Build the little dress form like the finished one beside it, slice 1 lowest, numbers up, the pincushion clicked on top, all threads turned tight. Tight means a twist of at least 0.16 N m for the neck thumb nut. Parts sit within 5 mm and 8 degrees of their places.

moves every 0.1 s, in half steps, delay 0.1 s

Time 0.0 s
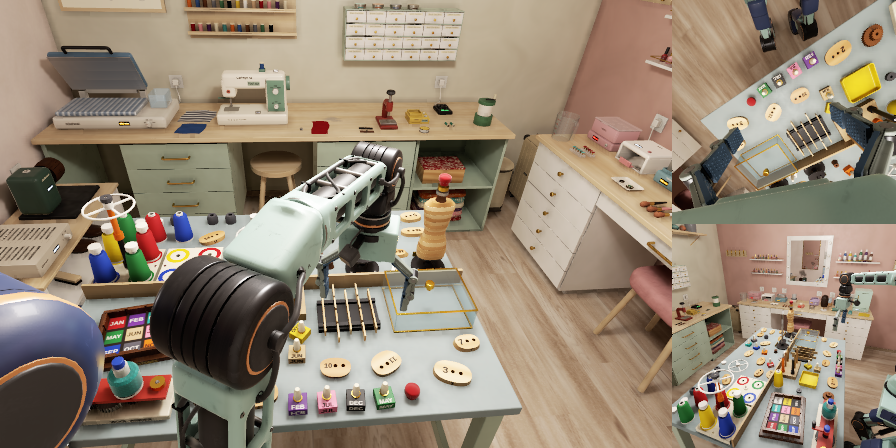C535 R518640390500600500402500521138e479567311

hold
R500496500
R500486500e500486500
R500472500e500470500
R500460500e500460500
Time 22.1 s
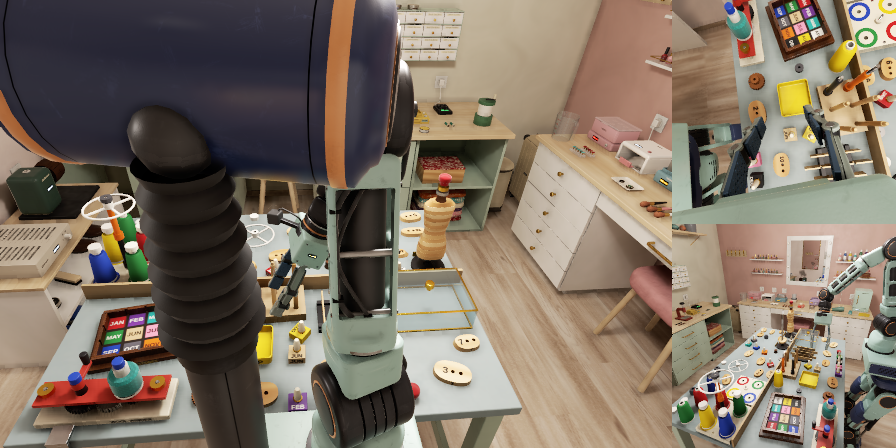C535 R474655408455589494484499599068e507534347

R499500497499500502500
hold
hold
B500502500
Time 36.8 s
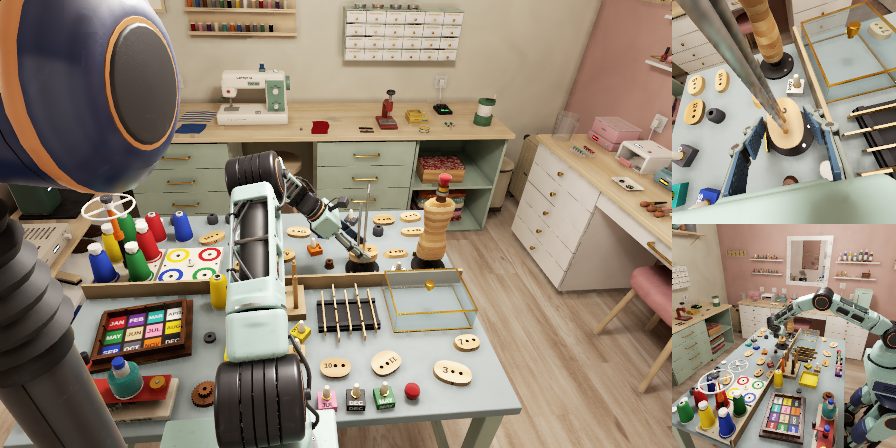C535 R526685488571570507510501400067e469588410

R463462491501500503500
R450446471499502509500
R448440447498506518500
R455440425499508525500
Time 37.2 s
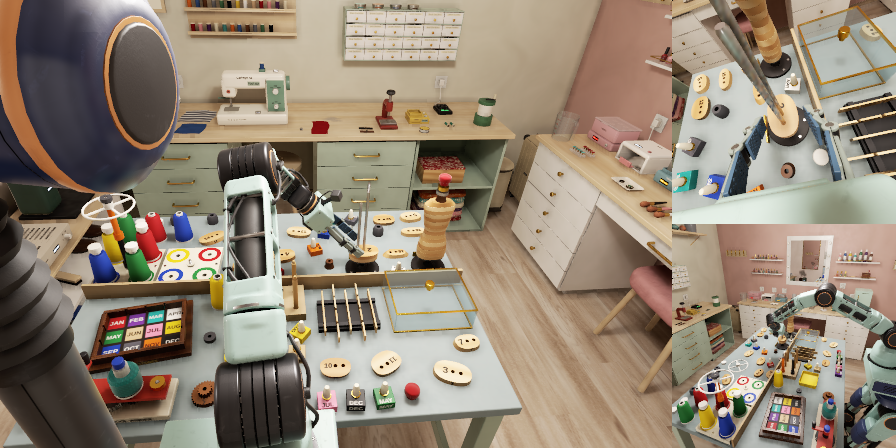C535 R519677486568573507510501400067e466580406

R464448414496508528500
R473454408496510533500
R484464408497512536500
R507476405498512537500
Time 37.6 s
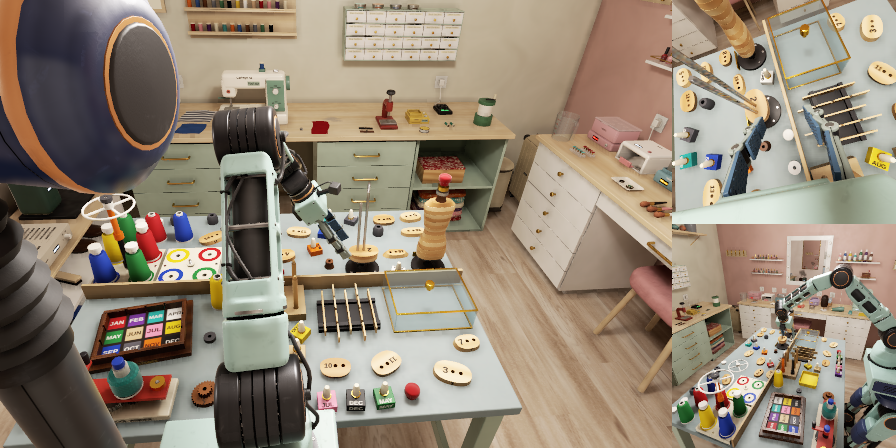C535 R510666468552585503504501400067e472559391

R528490406498510537500
R545504413500510538500
R557516415499510539500
R567522419500510538500
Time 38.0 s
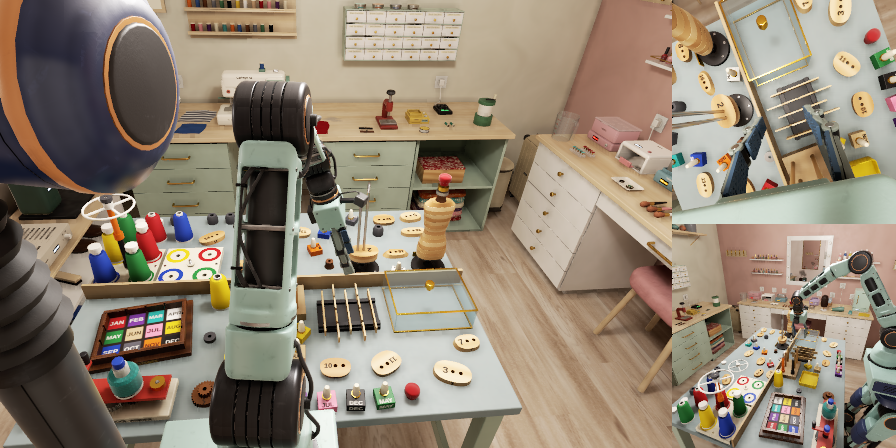C535 R515663448528596501496502400067e484546376

R573528425502510534500
R575530432503510533500
R576532434502508532500
R580536436503506530500
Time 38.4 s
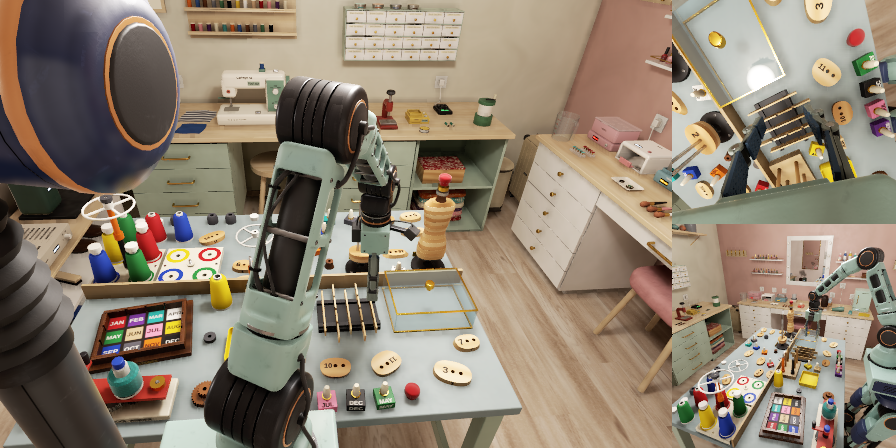C535 R531669431502600501488501401067e500544368

R581538437505506529500
R581536437505508529500
R581536437504508528500
R580536439504506528500
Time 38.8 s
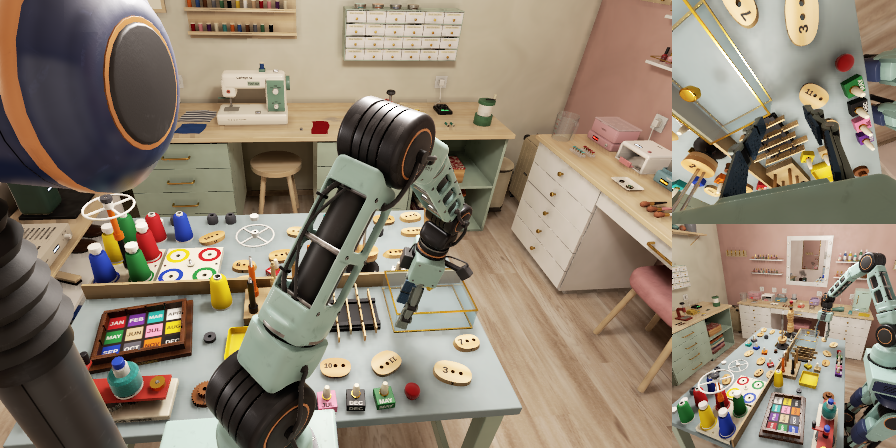C535 R548677417479598505483501402067e520550364

R580536439505508529500
R577536440506508528500
R575534440507508526500
R563528452505506522500
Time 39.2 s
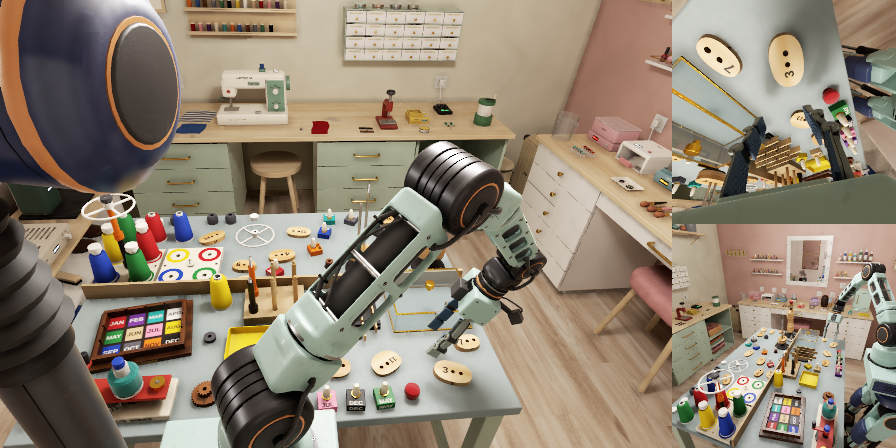C535 R566685404458590510477500403067e540564359

R544520466504504517500
R521512485
R506504494
hold
